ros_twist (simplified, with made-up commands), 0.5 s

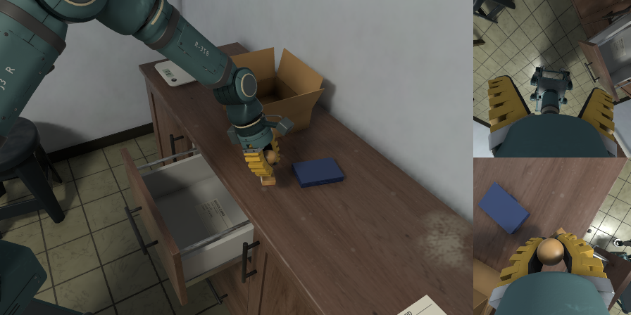R 514 -525 317, -7 -41 -91, -99 17 -1, 13. L 534 63 450, 0 0 -100, 0 -100 0, 87. Camera -65 -608 865, 72 19 -67, 27 -96 1

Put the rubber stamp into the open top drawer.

right_twist: {linear: {x: -0.009, y: 0.225, z: -0.030}, angular: {x: 0.00, y: -0.01, z: -0.69}}
right_gripper: {position: 0.000}
left_twist: {linear: {x: 0.000, y: 0.000, z: 0.000}, angular: {x: 0.00, y: 0.00, z: 0.00}}
left_gripper: {position: 0.087}
